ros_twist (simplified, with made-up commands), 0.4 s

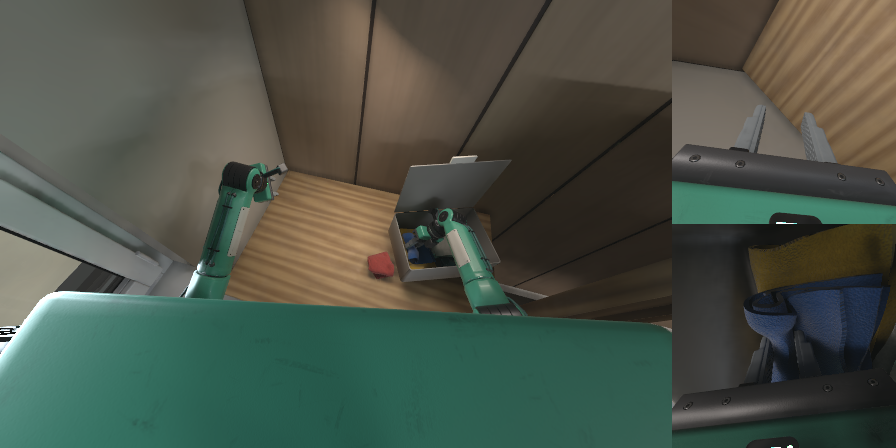R 558 -290 852, -7 44 -89, 13 -88 -45, 24. L 635 251 1106, 57 -8 -81, -80 -24 -54, 42. Base. Head 3 58. Camera 123 4 1702, 53 3 -85, 5 -100 0

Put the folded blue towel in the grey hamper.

right_twist: {linear: {x: -0.002, y: 0.013, z: 0.011}, angular: {x: 0.00, y: 0.00, z: 0.00}}
right_gripper: {position: 0.044}
left_twist: {linear: {x: 0.000, y: 0.001, z: 0.000}, angular: {x: 0.00, y: 0.00, z: 0.00}}
left_gripper: {position: 0.042}
cmd_vel: {linear: {x: 0.000, y: 0.000}, angular: {z: 0.000}}
head: {pan: 0.00, tilt: 0.00}
